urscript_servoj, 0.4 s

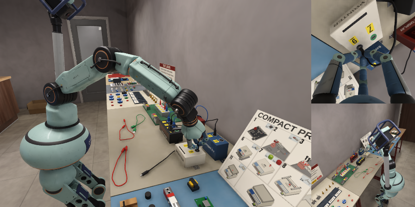R joints 41 52 63 38 56 -92, 574 -371 94, 41 23 -88, 76 45 47, 7, tips 0 -14 147, 10 6 145, -8 5 145. Torso joints 287. Base. Camera 236 -915 499, 25 91 -33, 96 -27 -1
servoj([0.7215, 0.9039, 1.0938, 0.6632, 0.9795, -1.5973])
rq_move(243)
set_thumb([0.000, -0.014, 0.147])
set_index([0.010, 0.006, 0.145])
set_middle([-0.008, 0.005, 0.145])
set_torso([0.287])
set_base([0.000, 0.000, 0.0000])

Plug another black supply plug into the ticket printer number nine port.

servoj([0.7220, 0.9147, 1.0989, 0.6655, 0.9679, -1.6065])
rq_move(255)
set_index([0.004, 0.004, 0.143])
set_middle([-0.002, 0.004, 0.143])
